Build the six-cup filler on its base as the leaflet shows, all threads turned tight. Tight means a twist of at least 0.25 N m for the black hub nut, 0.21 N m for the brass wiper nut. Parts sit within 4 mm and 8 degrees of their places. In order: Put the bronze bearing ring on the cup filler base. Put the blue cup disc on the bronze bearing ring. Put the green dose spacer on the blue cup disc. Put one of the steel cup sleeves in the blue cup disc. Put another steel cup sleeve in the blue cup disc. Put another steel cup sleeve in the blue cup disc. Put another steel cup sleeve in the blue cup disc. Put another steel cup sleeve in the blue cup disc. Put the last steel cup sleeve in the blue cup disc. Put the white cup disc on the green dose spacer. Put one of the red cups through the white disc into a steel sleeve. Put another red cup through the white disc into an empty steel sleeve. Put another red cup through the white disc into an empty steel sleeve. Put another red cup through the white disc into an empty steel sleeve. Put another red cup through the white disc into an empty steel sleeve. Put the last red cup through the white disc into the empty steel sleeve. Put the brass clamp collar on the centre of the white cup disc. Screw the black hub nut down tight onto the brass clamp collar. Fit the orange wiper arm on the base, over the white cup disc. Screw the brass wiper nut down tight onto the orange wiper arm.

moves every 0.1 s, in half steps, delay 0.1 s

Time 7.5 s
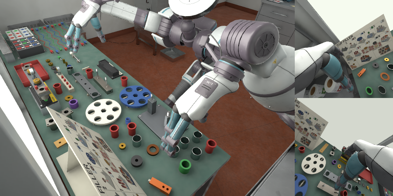C542 R439601450500600500426500433119t521486652i530630654m506630655e421590567 L529599329500600500574500567119t521514652i530370654m506370654e636617363

hold
L500502500
R500502500
Re500496502 Le504494501
Re501490504 Le509490504
R500500500
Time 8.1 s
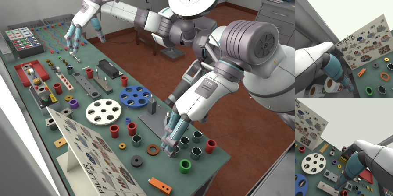C542 R439602450500600500426500433119t521486652i530630654m506630655e421590568 L529600329500600500574500567119t521514652i530370654m506370654e636617363

Re501488506 L500502500e511486506
Re502484508 Le516482507
Re502480510 Le518478506
Re502484510 Le516478509
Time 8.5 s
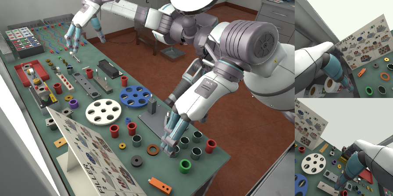C542 R439601450500600500426500433119t521486652i530630654m506630655e421587569 L529600329500600500574500567119t521514652i530370654m506370654e638613364

R500502500e502480510 Le518478508
Re502478510 Le518474508
Re502480508 Le518476508
Re502480508 L500502500e518476508
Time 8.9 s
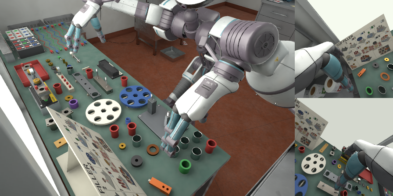C542 R439601450500600500426500433119t521486652i530630654m506630655e421583571 L529600329500600500574500567119t521514652i530370654m506370654e642608366

Re502480508 Le516476507
Re502482508 Le514478507
Re502482508 Le514478507
Re502482508 Le514476507
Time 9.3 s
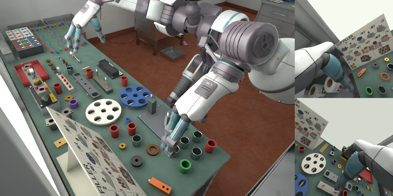C542 R439602450500600500426500433119t521486652i530630654m506630655e422578572 L529600329500600500574500567119t521514652i530370654m506370654e645603368

Re502482508 Le514476507
Re502480508 Le514476507
Re502478508 L502500500e514472507
Re502476508 Le516470509
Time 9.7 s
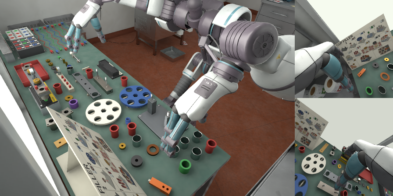C542 R439602450500600500426500433119t521486652i530630654m506630655e422574574 L529600329500600500574500567119t521514652i530370654m506370654e648598369

Re504472509 Le516466509
Re504474507 Le514468509
Re504474507 Le512468508
Re504472507 Le514466509
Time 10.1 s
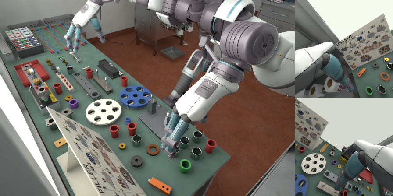C542 R439602450500600500426500433119t521486652i530630654m506630655e423569575 L529600329500600500574500567119t521514652i530370654m506370654e651591371

Re506470509 Le514464509
Re506472507 L502498500e512468508
R500500502e503480505 Le508476507
R500498502e503486505
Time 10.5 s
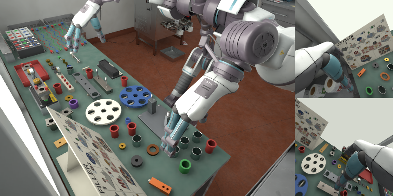C542 R439601450500600500426500433119t521486652i530630654m506630655e424562577 L529600329500600500574500567119t521514652i530370654m506370654e654584372

Re503484505 L498496500
R500500500 L500498500
hold
hold
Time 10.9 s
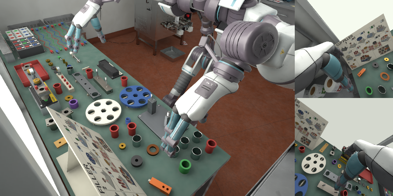C542 R439602450500600500426500433119t521486652i530630654m506630655e424560578 L529600329500600500574500567119t521514652i530370654m506370654e655581373

hold
hold
hold
B499499499
B497493497
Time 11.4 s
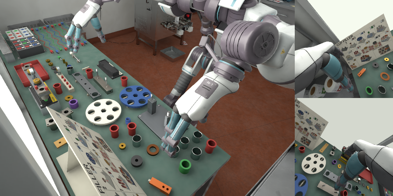C542 R439601450500600500426500433119t521486652i530630654m506630655e424560578 L529600329500600500574500567119t521514652i530370654m506370654e655581373

B494485493
B491478489
B489473486
B489471485
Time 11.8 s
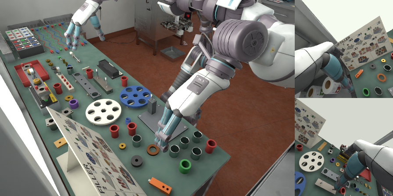C542 R436601457500600500424500434119t521486652i530630654m506630655e423559586 L523600335500600501575500566119t521514652i530370654m506370654e650581378

B490473487
B491478489
B494486493
B498494497
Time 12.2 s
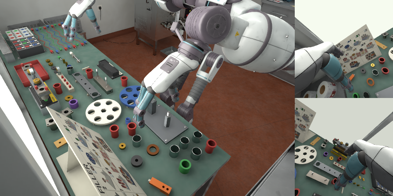C542 R428601477500600499422500438119t521486652i530630654m506630655e421560605 L510599351500600500578500563119t521514652i530370654m506370654e639581387

hold
hold
hold
hold
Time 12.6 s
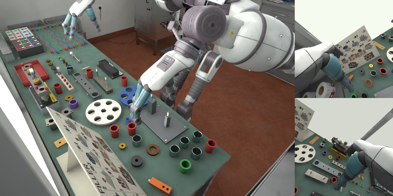C542 R427601478500600500422500438119t521486652i530630654m506630655e421560607 L509600352500600500578500562119t521514652i530370654m506370654e637581388

hold
hold
hold
hold
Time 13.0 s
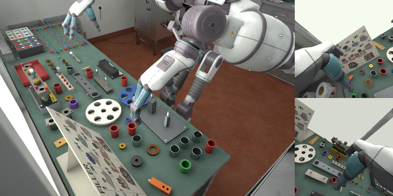C542 R427601479500600500422500438119t521486652i530630654m506630655e421560607 L509599353500600500578500562119t521514652i530370654m506370654e637581388

hold
Li499500500m500508500
Li496500500m500539493
Li493500499m501567467
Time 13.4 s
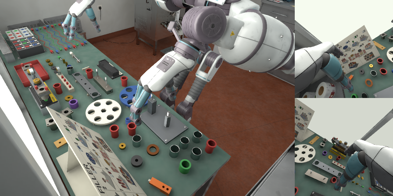C542 R427601479500600500422500438119t521486652i530630654m506630655e421560607 L509600352500600500578500562119t521514652i530370654m506371654e637581388

Li493500499m502562446
Lm501535452
Lm500511471
Lm501503491
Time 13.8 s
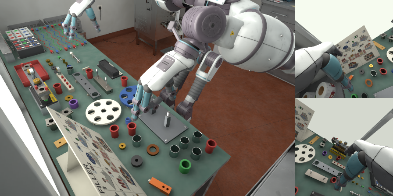C542 R427601479500600500422500438119t521486652i530630654m506630655e421560607 L509599352500600500578500562086t522514652i522371653m507443605e637581388

Lm501501494
Lm501500497
hold
L500502502t500498500i500509502
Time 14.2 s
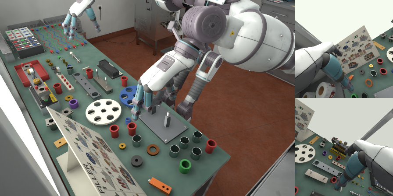C542 R427601479500600500422500438119t521486652i530630654m506630655e421560607 L509599352500600500578500562085t522514652i522371653m509446593e637581388

L506516519505496503500t500495501i500512502
L512534536510494508500t500492501i500514501
L518556545513492512500t500491501i500511500
L518574547513490514500t500490500i500510500
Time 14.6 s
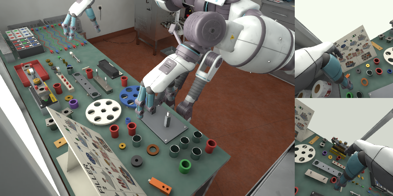C542 R427601479500600500422500438119t521486652i530630654m506630655e421560607 L510605358496600505576500565071t522507653i522385654m509446593e641582389

L517590541515488513500t500489500i500510499
L513598530515488513500t500489500i500511493
L508602521515490515500t500489500i500506496
L507602513515490515500t500490496i501505492
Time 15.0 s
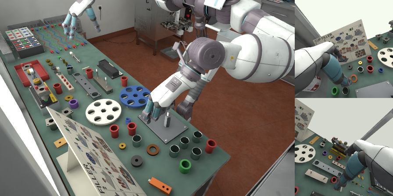C542 R427601479500600500422500438119t521486652i530630654m506630655e421560607 L513624366485598514570500571051t522494653i522399650m509446593e653584394

L508602509514488516500t500490490
L508604507514488516500t501492499i501507498m500500499
L507604505514490516500t499503504i499500499m500499500
L504600501512490516500t499503502m500499500e511504506
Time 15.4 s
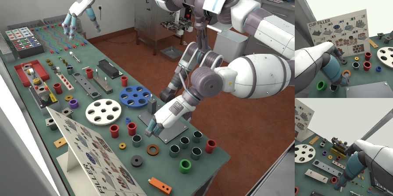C542 R427601479500600500422500438119t521486652i530630654m506630655e421560607 L514647369473594523564500577037t522483649i523404646m509446593e659586397

L504586501509490514500t500499493i500497499m500500501e505504503
L502568500506492511500t501495493i500501500e505512503
L502548502505494505500t500489499i501509498m500501497
L502530502503498503500t500502501i500499500m500500499
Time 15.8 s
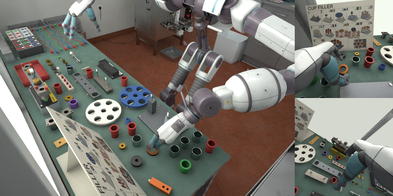C542 R427601479500600500422500438119t521486652i530630654m506630655e421560607 L514664369463589527559500580037t522482645i522403645m509446593e660588398

L502514500t500502497
L500508498t500504497
Lt500501497m500500501
L500502500
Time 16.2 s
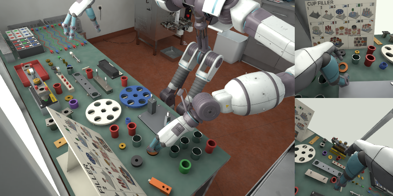C542 R427601479500600500422500438119t521486652i530630654m506630655e421560607 L514667369462588528559500581038t522482644i522402645m509446592e660589398

hold
hold
L493516487
L487532476
L488536484
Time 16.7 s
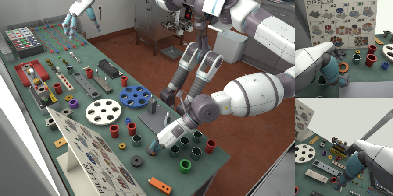C542 R427601479500600500422500438119t521486652i530630654m506630655e421559607 L513669367462588528559500581038t522482644i522402645m509446593e659590398

L495528495
L500520500
L502512500
L500506500
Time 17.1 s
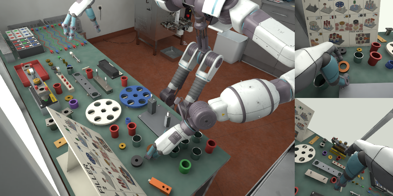C542 R427601479500600500422500438119t521486652i530630654m506630655e421560607 L512675366462588528559500581038t523482644i522401645m509446593e656593397

hold
hold
L498506500t500499497i500502497
L498512502t501495492i502505492
L497514503t501495492i502505492
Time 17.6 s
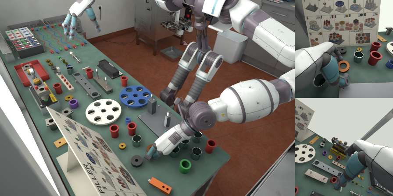C542 R427601479500600500422500438119t521486652i530630654m506630655e421560607 L512675366462588528559500581037t523481642i523403643m509446593e656593397

L496512501t501495493i502504494
L498508500t500496497i499498503
hold
Lt499497499
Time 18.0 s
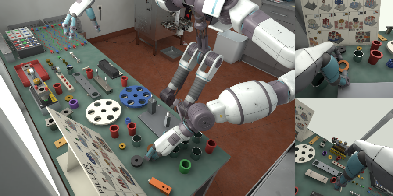C542 R427601479500600500422500438119t521486652i530630654m506630655e421560607 L512677366462588528559500581029t525476634i524407638m509446593e655595397

hold
Lt500498500
Lt500495500
hold
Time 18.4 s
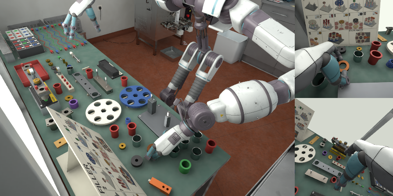C542 R427601479500600500422500438119t521486652i530630654m506630655e421560607 L512676366462588527559501581027t524473633i524407639m509446593e656594397

L500506500t500499500i500498500
Lt500498499i501502499m500500499
L500504500t500495498i501507498m500501496
L500500500t500492498i501510498
L500498500t500492498m500500496
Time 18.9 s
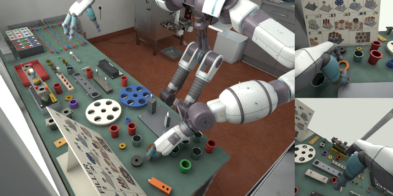C542 R427601479500600500422500438119t521486652i530630654m506630655e421560607 L512677366462588528559500581024t525471633i524407639m509446592e655594397

Li501509497m500500496
L500498500t500491497m500500496
Lm500500496
Lm500500496
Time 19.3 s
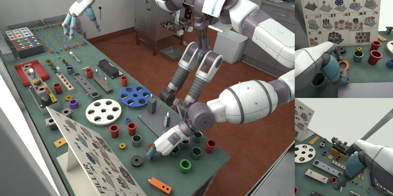C542 R427601479500600500422500438119t521486652i530630654m506630655e421560607 L512676366462588528559500581023t524471634i524409638m509446586e655594397

L500498500
L500492500i501508498m500500496
L500486500
L500482500
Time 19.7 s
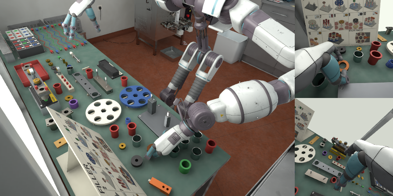C542 R427601479500600500422500438119t521486652i530630654m506630655e421560607 L512676366462588528559500581023t524471634i524409638m509446582e656594397

L500480500m500498498
L500474500
L500466502
L501446506
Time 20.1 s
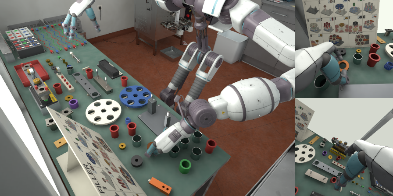C542 R427601479500600500422500438119t521486652i530630654m506630655e421560607 L512671366462588528559500581024t524471634i524409638m509444579e657593397

L504428511
L513418524
L521416542
L532430563
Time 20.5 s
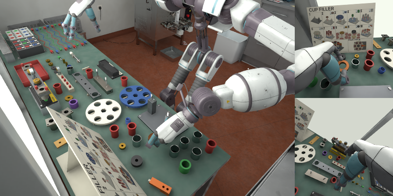C542 R427601479500600500422500438119t521486652i530630654m506630655e421560607 L513657369462588527559500581024t524471634i524409638m509444578e661587398

L539450578
L545472587
L543484587
L537494576
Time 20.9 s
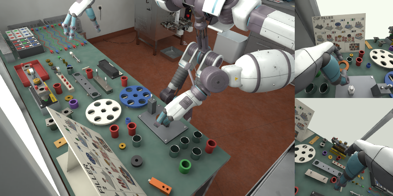C542 R427601479500600500422500438119t521486652i530630654m506630655e421560607 L521646384462589527559501581024t524471634i524409638m509444578e671578404

L529504559
L518512537
L510516516
L503516503
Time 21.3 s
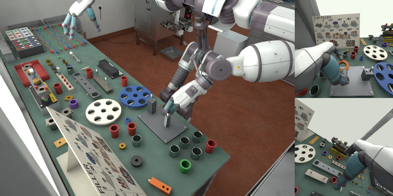C542 R427601479500600500422500438119t521486652i530630654m506630655e421560607 L528646398462588527559501581024t524471634i524409638m509444578e677572408

L500510500
L500504500
Lt502491496i501507498
hold
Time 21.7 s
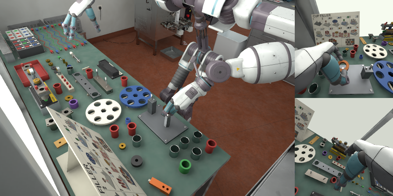C542 R427601479500600500422500438119t521486652i530630654m506630655e421560607 L528648398462588528559500581024t524471634i524409638m509444578e677572408

hold
L502514502507500496500
L503528503510500492500
L502532502507500494500
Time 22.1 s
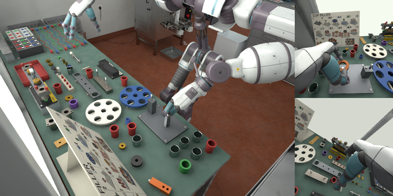C542 R427601479500600500422500438119t521486652i530630654m506630655e421559607 L528650398463588529559498581024t525471633i524408638m509444578e676573408

L500526502
L500520500
L500514500
L500510500
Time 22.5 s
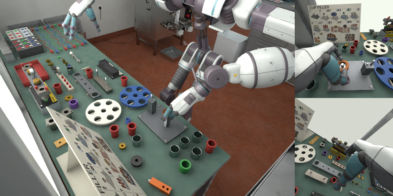C542 R427601479500600500422500438119t521486652i530630654m506630655e421560607 L529656399465588532559494581024t525471633i524408638m509444578e675575407

L500508498
L497506497
L498506498
L500506500
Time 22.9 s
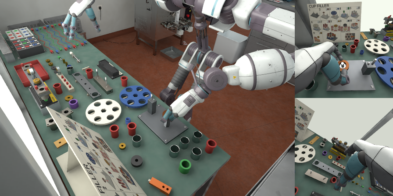C542 R427601479500600500422500438119t521486652i530630654m506630655e421560607 L528658398465588532559494581024t525471633i524408638m509444578e674576406

L502506502
hold
hold
hold
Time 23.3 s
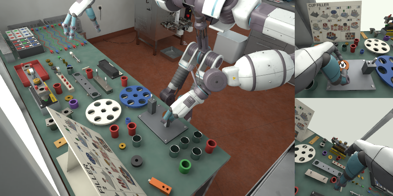C542 R427601479500600500422500438119t521486652i530630654m506630655e421560607 L529659399465588532559494581025t525471632i524408638m509444578e674576406

hold
L500522500
L500544500
L500556500
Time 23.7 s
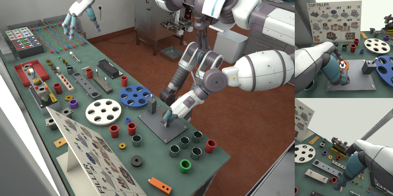C542 R427601479500600500422500438119t521486652i530630654m506630655e421559607 L529660399465588532559494581025t525471632i524408638m509444578e674576406

L500552498
L500542500
L500530500
L500522500
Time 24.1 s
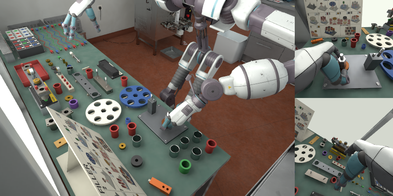C542 R427601479500600500422500438119t521486652i530630654m506630655e421560607 L529671399465588532559494581024t525471632i524409638m509444578e671581404

L500516498
hold
L500512500
hold
